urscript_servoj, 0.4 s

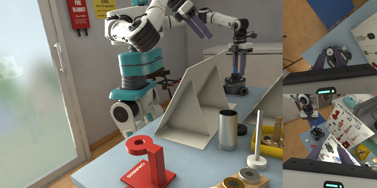R joints 77 43 -44 136 -104 100 51, 415 -106 333, 54 33 -78, 53 -85 0, 64. L joints 95 31 -109 77 -82 75 91, 545 191 94, 0 0 -100, 72 -69 0, 37. Torso joints 385. Base. Camera 564 -1017 386, -46 84 -31, 89 44 -12
servoj([1.3398, 0.7501, -0.7685, 2.3807, -1.8067, 1.7483, 0.8831]) # right
rq_move(127) # right
servoj([1.6584, 0.5345, -1.8984, 1.3515, -1.4313, 1.3131, 1.5962]) # left
rq_move(181) # left
set_torso([0.385])
set_base([0.000, 0.000, 0.0000])

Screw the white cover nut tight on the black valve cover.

servoj([1.3418, 0.7490, -0.7681, 2.3796, -1.8052, 1.7496, 0.8834]) # right
servoj([1.6876, 0.5282, -1.9449, 1.3530, -1.3974, 1.2867, 2.4731]) # left
set_base([0.000, 0.000, -0.0001])
